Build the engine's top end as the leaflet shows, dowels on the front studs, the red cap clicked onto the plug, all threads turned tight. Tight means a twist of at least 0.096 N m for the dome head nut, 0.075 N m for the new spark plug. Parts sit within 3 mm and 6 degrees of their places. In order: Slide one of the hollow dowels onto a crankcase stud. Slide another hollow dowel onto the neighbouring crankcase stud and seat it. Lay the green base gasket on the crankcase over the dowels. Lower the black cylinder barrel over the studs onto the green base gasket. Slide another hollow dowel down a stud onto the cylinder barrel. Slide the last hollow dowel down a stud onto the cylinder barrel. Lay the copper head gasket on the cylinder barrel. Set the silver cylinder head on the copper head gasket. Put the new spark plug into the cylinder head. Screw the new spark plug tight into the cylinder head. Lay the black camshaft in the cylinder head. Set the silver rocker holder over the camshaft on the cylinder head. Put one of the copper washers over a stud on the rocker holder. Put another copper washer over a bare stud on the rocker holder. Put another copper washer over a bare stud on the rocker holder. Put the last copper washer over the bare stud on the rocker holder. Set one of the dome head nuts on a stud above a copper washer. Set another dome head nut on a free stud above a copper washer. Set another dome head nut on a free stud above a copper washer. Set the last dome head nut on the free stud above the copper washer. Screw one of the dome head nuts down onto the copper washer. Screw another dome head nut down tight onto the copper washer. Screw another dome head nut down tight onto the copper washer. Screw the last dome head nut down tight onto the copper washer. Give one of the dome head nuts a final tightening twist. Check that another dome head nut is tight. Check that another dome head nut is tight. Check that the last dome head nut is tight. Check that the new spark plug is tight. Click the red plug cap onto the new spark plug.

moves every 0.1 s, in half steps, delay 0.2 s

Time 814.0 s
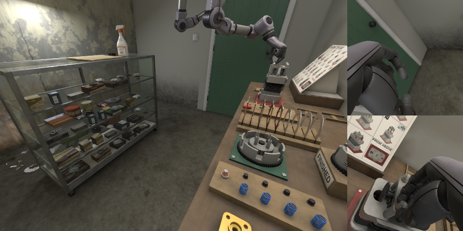C527 R651529481500600500576500435006t514535624i521558625m505555625r488542556l472540551e552474482 L605488634500600500406500467013t515473609i523434610m505457574r489460566l473463559e514472600

R502500501500486500500i500501500m500501500
R500500500500474500500t500500499i500501500m500501500
R500500500500454500500t500498500i500503500m500503500
R500500500500434500500t501494500i501507500m500509500r500499503l500499502
R498500499500414500500t502492500m500511500r500499505l500499505
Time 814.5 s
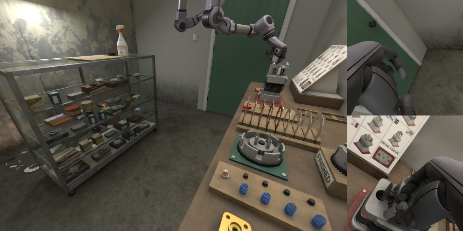C527 R652529481500600500588500453012t513532624i522560625m505558625r488542556l472539551e550475478 L605488634500600500406500467013t515473609i523434610m505457574r489460566l473463559e514472600

R498500499500400500500t501496500m500507500r500498506l500498505
R498500499502396501500t501500500r500499506l500499505
R498500499502392501500m500499500l500500504
R499498497502392501500r500500503
R501498498502394501500
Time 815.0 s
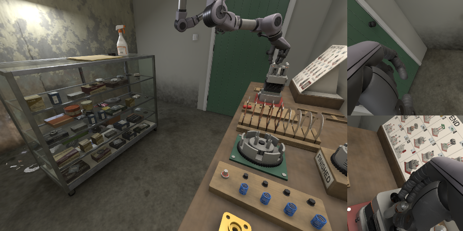C527 R651529481500600499592501540025t515527624i522566625m505567625r489540564l473537558e551472455 L605488634500600500406500467013t515473609i523434610m505457574r489460566l473463559e514472600

R500498500502396501500
R498500499504398502500
R499500497503406503500
R501498498501422503500
R500498500502454501500
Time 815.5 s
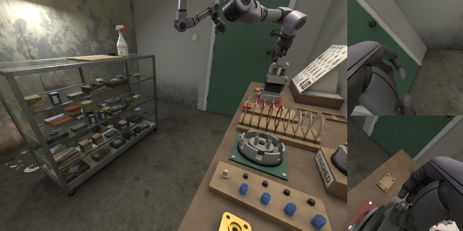C527 R651529481500600499521500598024t515527624i522566625m505566625r489540566l473538559e571467442 L605488634500600500406500467013t515473609i523434610m505457574r489460566l473463559e514472599

hold
hold
R500500500499500502500
hold
hold
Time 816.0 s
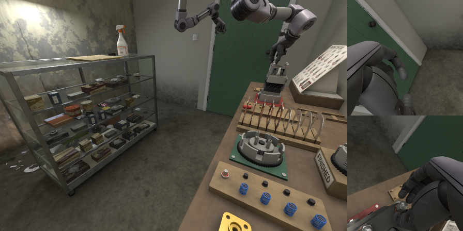C527 R651528481500600500501500600024t515527624i522566625m505566625r489540566l473538559e576467443 L605488634500600500406500467013t515473609i523434610m505457574r489460566l473463559e514472599

Ri500498500
Rt500504500i500495500m500496500
hold
Ri500495500m500496501
Rt500503501i500495500m500496501
Rt500503500i500495500m500495500
Rt500504500i499494500m500494500
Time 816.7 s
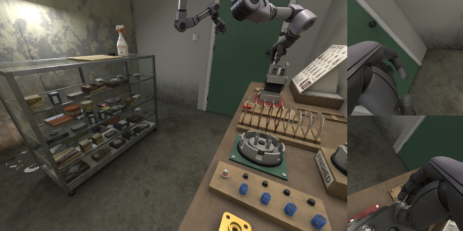C527 R651528481500600500501500600015t515531624i522561625m505562625r489540566l473538559e576467443 L605488634500600500406500467013t515473609i523434610m505457574r489460566l473463559e514472600

Rt500505500i500500499m500494500
Rt500501500i500500499m500495500
Rt500505498i500494498m500498498
Rt501513495i499489497m500495496r500500498l500500498
Rt502516495i499488497m500494496r500500497
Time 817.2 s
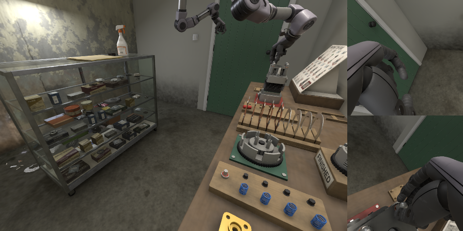C527 R651528481500600500501500600009t515533625i522559625m505556626r489540566l473538559e576467443 L605488634500600500406500467013t515473609i523434610m505457574r489460566l473463559e514472600

R501500498500502500500t502515495i499490497l500500497
R501500498500510500500r500500497
R500500500500522500500i499489496r500500497l500500498
R500500500500544500500l500500498
R500502500500566500500t502515495r500500497l500500498
